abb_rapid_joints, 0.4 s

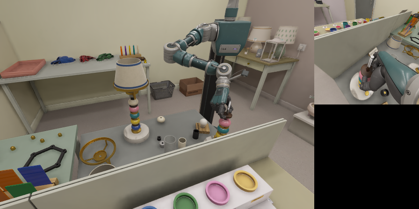R joints 73 42 -90 100 31 -68 121, 640 -104 230, 29 36 -89, 76 -64 -1, 25, tips 17 20 107, 16 75 108, 6 45 63, -10 42 56, -22 42 51. Torso joints 749. Base. Camera 1259 -374 659, -85 -9 -52, -9 100 -1
MoveAbsJ [72.9,41.8,-89.6,100.2,31.1,-68.5,121.2], vmax, fine, tool0;
g_MoveTo 25.1;
Set_thumb [16.5,19.6,106.8];
Set_index [16.3,74.5,107.5];
Set_middle [6.3,44.8,62.7];
Set_ring [-10.5,42.1,56.1];
Set_little [-22.0,41.8,50.8];
Set_torso [749.2];
Set_base [0.0,0.0,0.0];

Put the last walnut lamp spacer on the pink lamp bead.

MoveAbsJ [70.8,41.4,-89.9,99.0,28.9,-66.9,121.9], vmax, fine, tool0;
g_MoveTo 10.1;
Set_thumb [17.5,35.0,102.3];
Set_index [18.3,59.3,101.7];
Set_middle [6.3,44.9,62.7];
Set_ring [-10.7,42.3,56.0];
Set_little [-21.3,41.0,51.2];
Set_base [-0.1,0.0,0.0];
